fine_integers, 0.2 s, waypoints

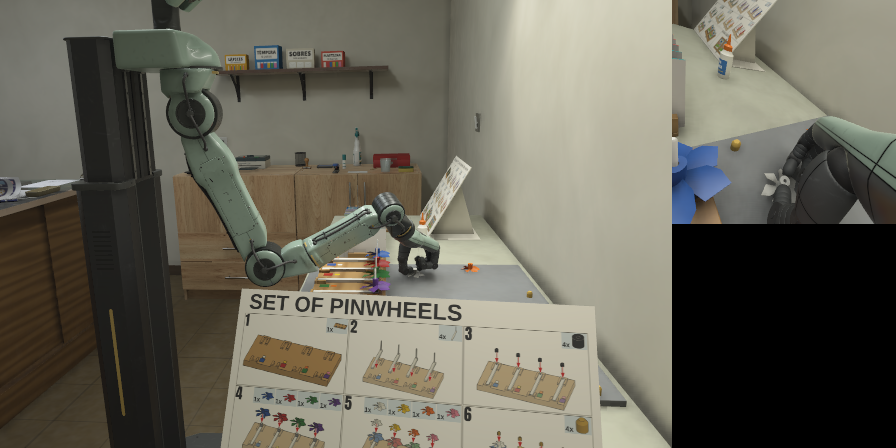R 624 183 18, -5 21 -98, 86 51 7, 5, tips 22 39 129, 24 73 131, 8 53 89, -13 49 80. Base. Camera 476 -1281 498, -5 97 -22, 100 5 -2
62392,18261,1848,-14606,-26004,-2396,469,2248,3918,12864,2378,7336,13062,788,5258,8949,-1338,4865,8018,0,0,0

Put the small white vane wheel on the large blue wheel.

62395,18261,1868,-14607,-26005,-2397,135,2240,3969,12856,2478,6836,13061,718,5270,8981,-1337,4867,8045,19,-1,1
